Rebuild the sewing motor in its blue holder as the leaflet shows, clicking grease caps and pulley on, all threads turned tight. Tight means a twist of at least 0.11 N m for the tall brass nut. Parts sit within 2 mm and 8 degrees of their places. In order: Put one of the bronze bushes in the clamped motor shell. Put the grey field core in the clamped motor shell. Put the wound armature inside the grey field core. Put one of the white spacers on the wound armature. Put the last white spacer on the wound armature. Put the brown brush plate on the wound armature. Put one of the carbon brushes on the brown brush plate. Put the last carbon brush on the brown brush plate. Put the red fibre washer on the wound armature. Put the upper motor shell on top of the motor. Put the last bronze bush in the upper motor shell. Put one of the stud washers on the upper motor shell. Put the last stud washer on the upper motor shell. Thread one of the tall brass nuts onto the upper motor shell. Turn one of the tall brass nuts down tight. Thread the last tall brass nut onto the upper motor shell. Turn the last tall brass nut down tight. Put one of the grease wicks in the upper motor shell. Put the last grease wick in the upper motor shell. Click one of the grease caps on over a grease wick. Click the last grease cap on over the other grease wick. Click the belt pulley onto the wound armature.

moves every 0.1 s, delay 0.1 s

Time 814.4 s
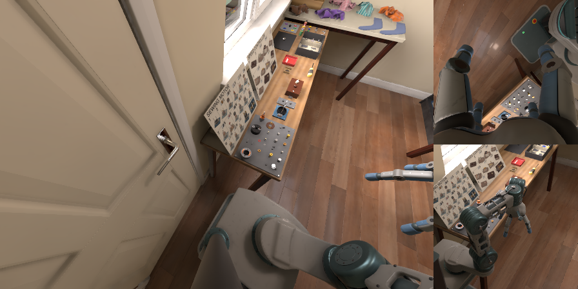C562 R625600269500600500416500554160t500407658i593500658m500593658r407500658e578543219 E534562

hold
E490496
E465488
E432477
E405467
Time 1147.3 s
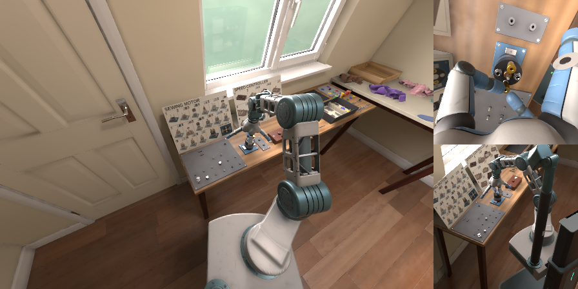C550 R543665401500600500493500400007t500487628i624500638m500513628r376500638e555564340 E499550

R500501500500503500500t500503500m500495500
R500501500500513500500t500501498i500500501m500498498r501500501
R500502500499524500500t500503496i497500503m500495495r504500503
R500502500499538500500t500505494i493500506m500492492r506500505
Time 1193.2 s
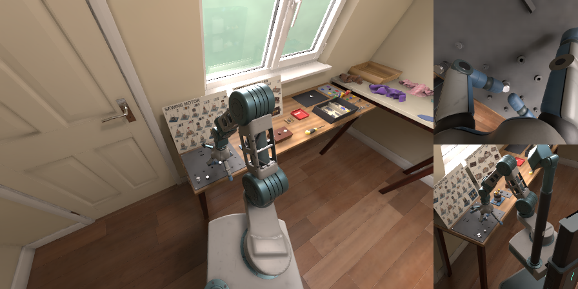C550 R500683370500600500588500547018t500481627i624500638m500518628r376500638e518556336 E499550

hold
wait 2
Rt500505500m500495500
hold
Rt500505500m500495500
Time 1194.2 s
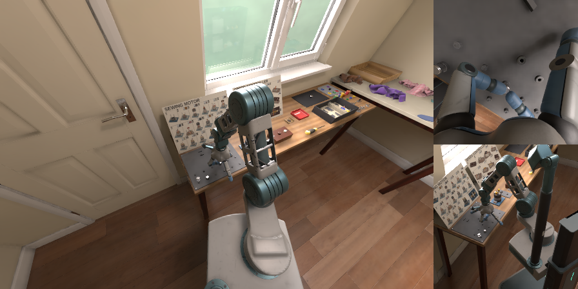C550 R500684370500600500588500547006t500488629i624500638m500513629r376500638e518557337 E499550

Ri496500503m500496495r506500505
R500496500t500503498i496500504m500496497r507500506
R500488500i495500504r506500505
R500484500t500504498i493500505m500495497r507500505
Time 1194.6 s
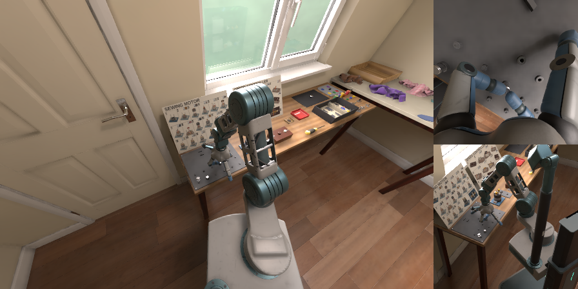C550 R500684370500600500588500547006t500487627i621500641m500512627r381500642e518557337 E499550

R500486500t500504497i494500505m500494496r507500505
R500491500i493500505m500494495r506500504
Rt500504496i493500505m500493494r507500505
R500499500t500505496i495500503m500492493r507500504
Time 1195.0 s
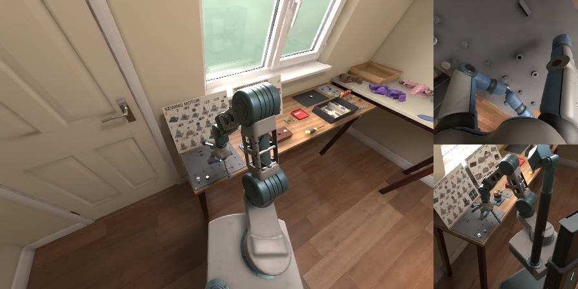C550 R500678370500600500588500547006t500488628i614500647m500512628r388500648e520554333 E499550

Ri495500503r506500504
Rt500505495i494500503m500491492r505500503
Ri493500504r505500503
Ri493500504
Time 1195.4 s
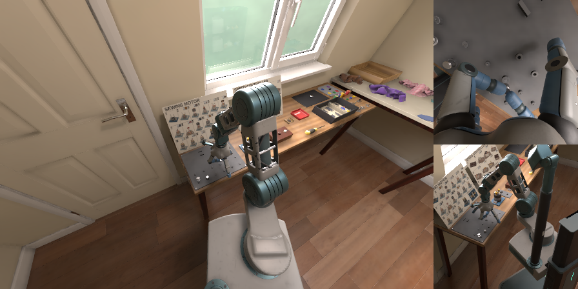C550 R500678370500600500588500547006t500488628i607500651m500512628r396500653e520554333 E499550

Ri493500503
hold
R502493501
R504482503
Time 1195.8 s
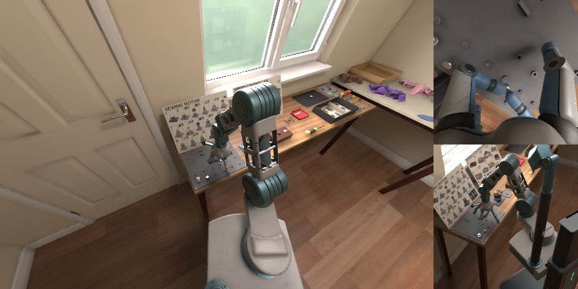C550 R500678370500600500588500547006t500488627i598500655m500512628r399500655e520554333 E499550

R512472510
R525467521500500499500
R537470530e527498498
R544478536500500499500e526502508
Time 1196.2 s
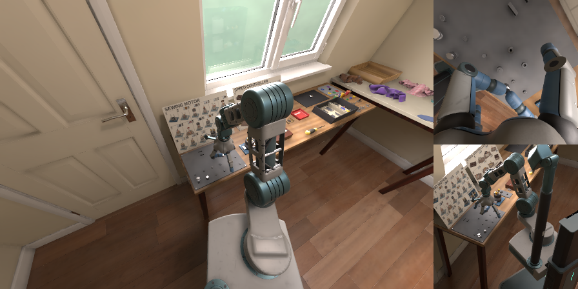C550 R505667375500600501588500547005t500488627i597500655m500512628r399500655e527551328 E499550

R547486539500500498500e522506515
R548491541
R547495540
R546498537501501499500
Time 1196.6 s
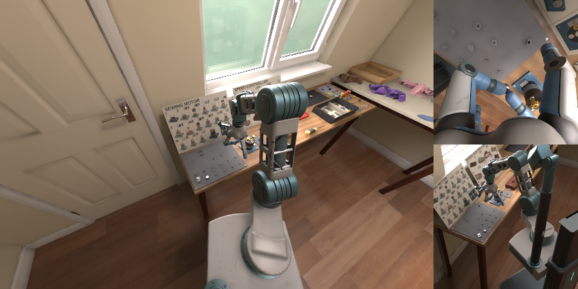C550 R525660391502600500588498547005t500488627i597500655m500512628r399500655e537553333 E499550

R539500532501501498500
R532503527
R522506519501500499500
R514509511
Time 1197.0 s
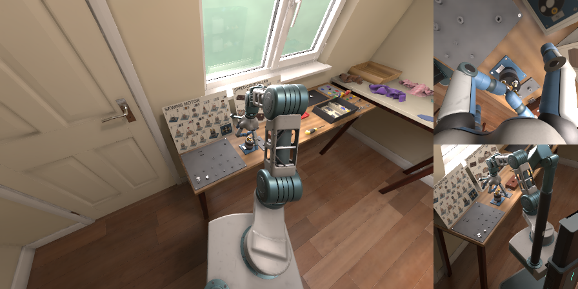C550 R541660405503600500589497546005t500488627i597500655m500512628r399500655e543559343 E499550

R506508505
hold
hold
R500500500
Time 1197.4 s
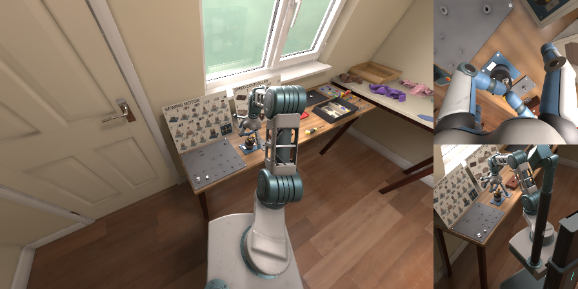C550 R545663408504600501589496546005t500488627i597500655m500512628r399500655e545561345 E499550

hold
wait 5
R500501500
R500502500t500505497i500500501m500491491r502500500
R500504500
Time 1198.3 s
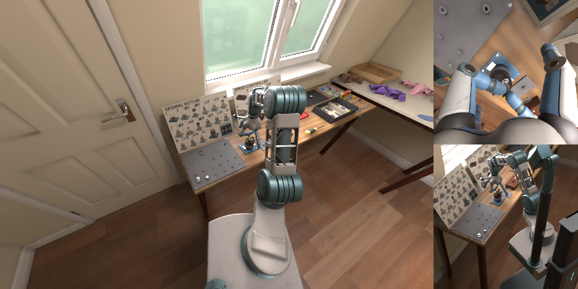C550 R545663408504600501589496546005t500488627i597500655m500512628r399500655e544561346 E499550

R500505500r502500501
R500506500
R500506500
R500505499
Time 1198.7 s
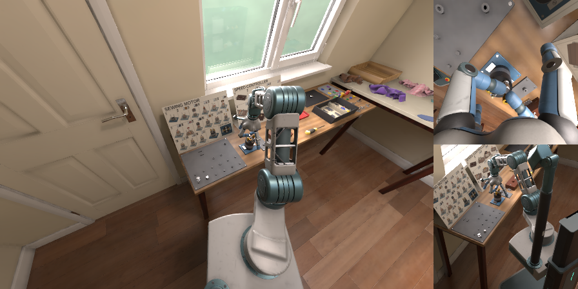C550 R545665408504600501589496546005t500488628i598500656m500512628r401500655e544562346 E499550

R500504499
R500504500
R500504500
R500505500
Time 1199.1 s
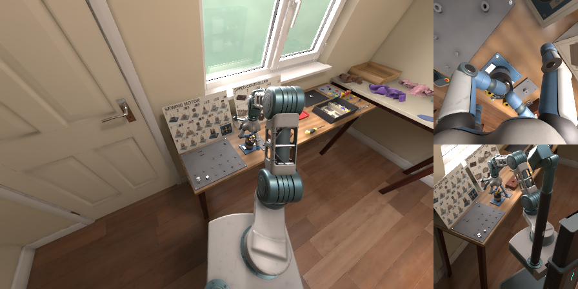C550 R545667408504600501589496546005t500488628i598500656m500512628r402500656e544562347 E499550

R500506500
hold
R500505500
hold
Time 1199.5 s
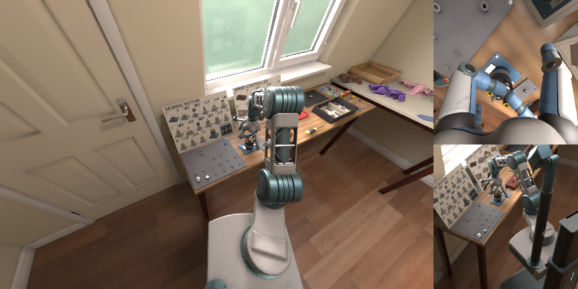C550 R545667408504600502589496546005t500488627i598500656m500513627r402500656e544562348 E499550

hold
R500502500
R500500500
R500498500
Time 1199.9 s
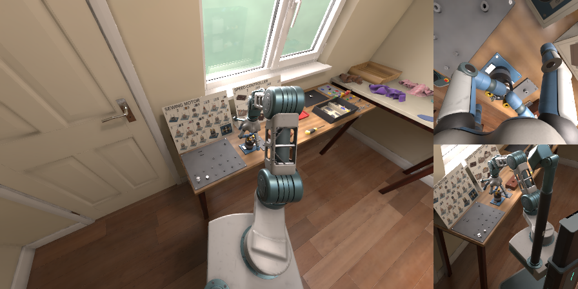C550 R545667408504600501589496546005t500488627i598500656m500513627r402500656e544562347 E499550

R500496500
R500496500
hold
hold
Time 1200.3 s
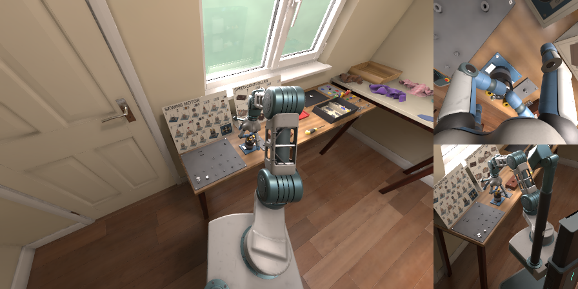C550 R545667408504600501589496546005t500488628i598500656m500513629r402500656e544562347 E499550

hold
hold
R500500500
hold
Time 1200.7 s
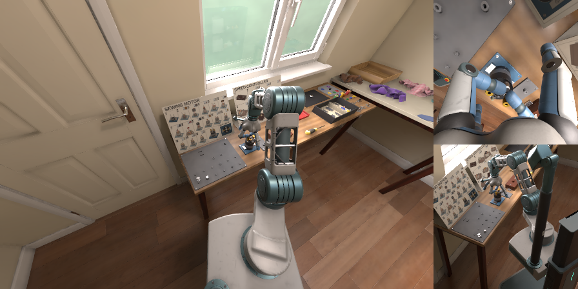C550 R545667408504600501589496546005t500488629i598500656m500512629r402500656e544562347 E499550

hold
hold
hold
hold
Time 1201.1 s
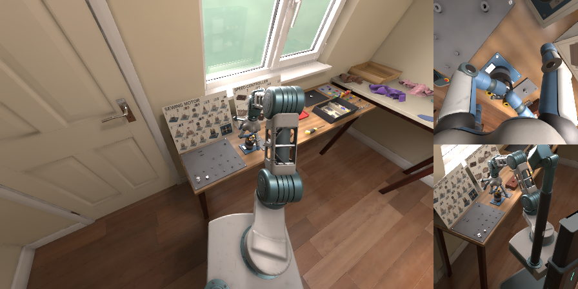C550 R545667408504600501589496546005t500488628i598500656m500512629r402500656e544562347 E499550

hold
hold
Rt500503496m500493493r501500500
Rt500501499m500498498r501500500
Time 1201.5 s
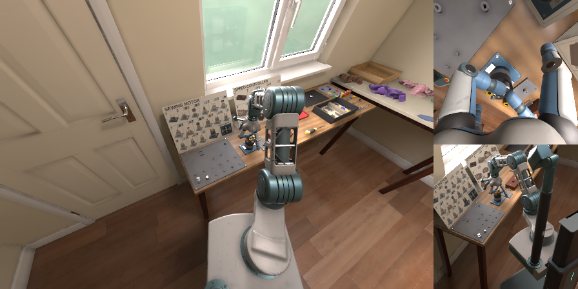C550 R545667408504600501589496546005t500488628i598500656m500512629r402500656e544562347 E499550

Rt500499500m500501500r499500500
Rt500496500m500504500r499500500
Rt500495500m500505500
Ri508500496r493500496
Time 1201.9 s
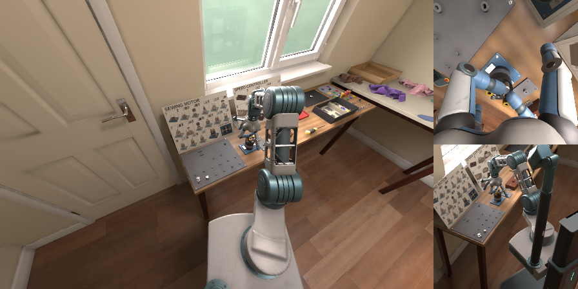C550 R545667408504600501589496546010t500486628i598500656m500514629r401500656e544562347 E499550

Ri515500491r486500492
Ri515500491m500500499r482500488
Rt500500499i514500490r483500488
Ri513500490
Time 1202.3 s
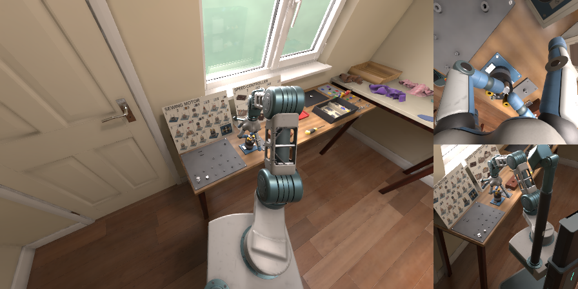C550 R545667408504600501589496546015t500483628i611500648m500517628r387500647e544562347 E499550

Ri510500492r493500494
Rr496500496
Ri503500497
R499497499t500498500m500502499
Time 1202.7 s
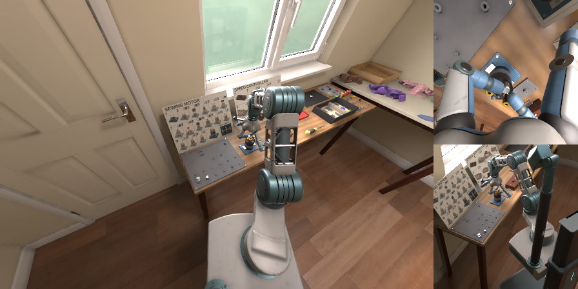C550 R545667408504600501589496546015t500483627i623500639m500517628r377500639e544562347 E499550

R496486496i501500499r499500499
R489477489m500501500
R475479476
R462487464
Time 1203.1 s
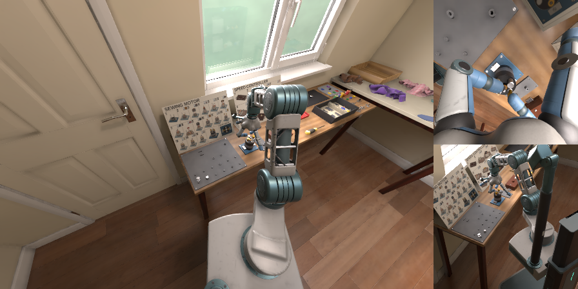C550 R542660405504600502589496546018t500481627i624500638m500518627r376500638e543559343 E499550

R455494457
R454497454499500501500
R453499454
R452500454499500502500
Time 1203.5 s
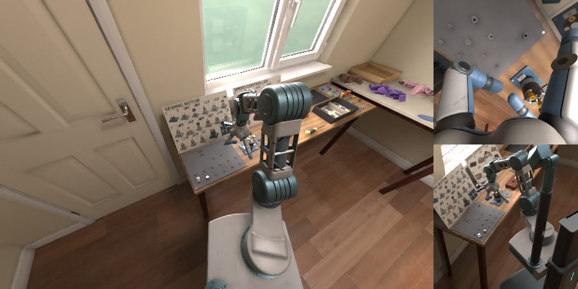C550 R521658384503600502589496546018t500481627i624500638m500518627r376500638e534550327 E499550

R452501454
R454503454
R454505455498499501500
R454508456
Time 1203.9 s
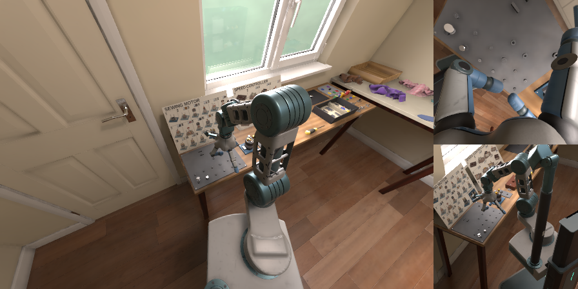C550 R503659367502600502589498546018t500481627i624500638m500518627r376500638e529548318 E499550

R457513459499500501500
R462518463
R472523472499500501500
R481524481e481505512
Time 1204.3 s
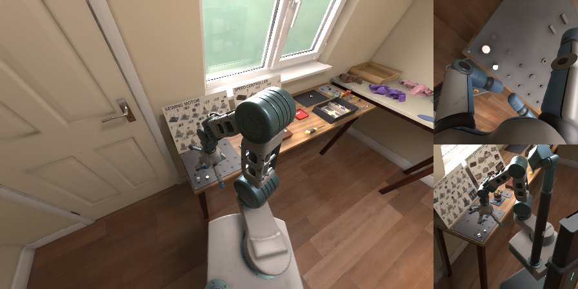C550 R486665350501600501589499546018t500481627i624500638m500518627r376500638e520547313 E499550

R490521490e489506514
R496515496e494505511
R499508499
hold
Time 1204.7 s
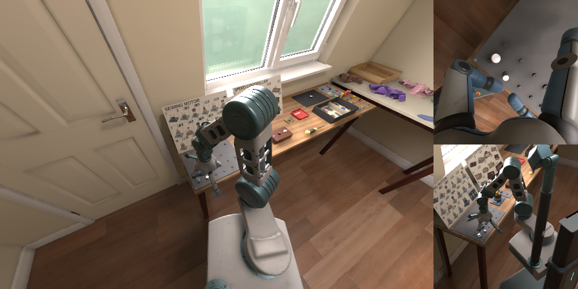C550 R482674346500600500589500546018t500481627i624500638m500518627r376500638e513550318 E499550

hold
hold
hold
hold
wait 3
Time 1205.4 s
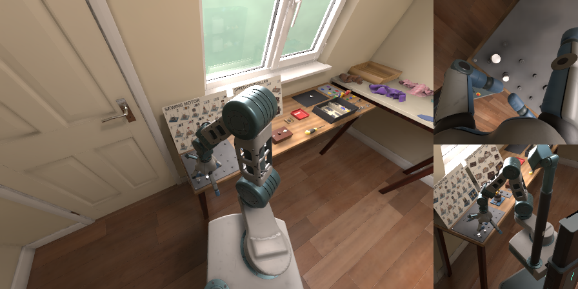C550 R482674346500600500589500546018t500481627i624500638m500518627r376500638e514550318 E499550

R500508500
R500516500e492507512
R500521500
R500520500
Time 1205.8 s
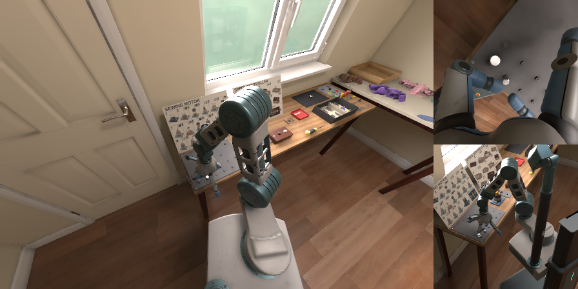C550 R482679346501600500589500546018t500481627i624500638m500518627r376500638e510552322 E499550

R499515500
R499510500
R501505500
hold
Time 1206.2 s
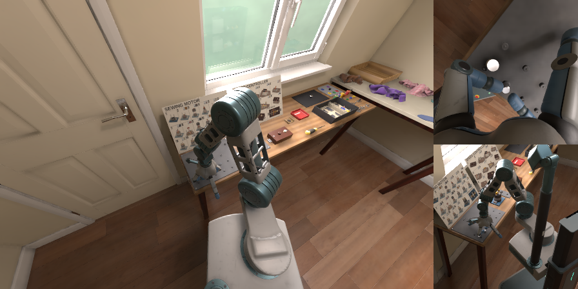C550 R482684346500600500589500546018t500481627i624500638m500518627r376500638e507554325 E499550

R500500500
hold
Rt500505500m500495500
hold
Rt500505500m500495500
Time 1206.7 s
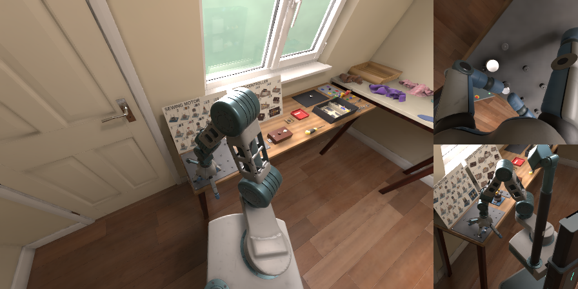C550 R482684346500600500589500546011t500485627i624500638m500515628r376500638e507555325 E499550

Rt500505500m500495500
Rt500505500m500495500
Rt500500499m500499498
Rt500501497i496500503m500496496r502500502
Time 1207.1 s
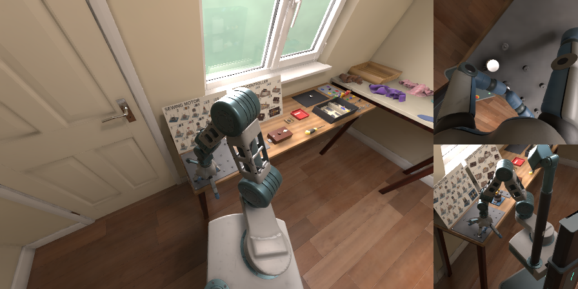C550 R482684346500600500589500547006t500488629i624500638m500513629r376500638e507554325 E499550

Ri494500505r503500503
R500499500t500503498i493500506m500496497r504500504
R500492500i495500504r504500504
R500485500t500504498i494500505m500495497r504500504
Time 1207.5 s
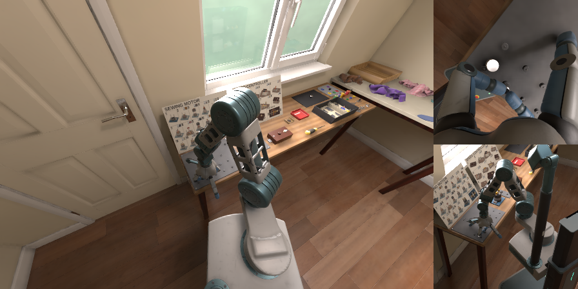C550 R482684346500600500589500546006t500487627i618500643m500512627r380500641e507554325 E499550

R500484500t500504497i493500505m500494496r504500503
R500488500i493500505m500494495r504500503
R500494500i494500504m500493494r504500503
Rt500504496i494500504m500492493r506500505
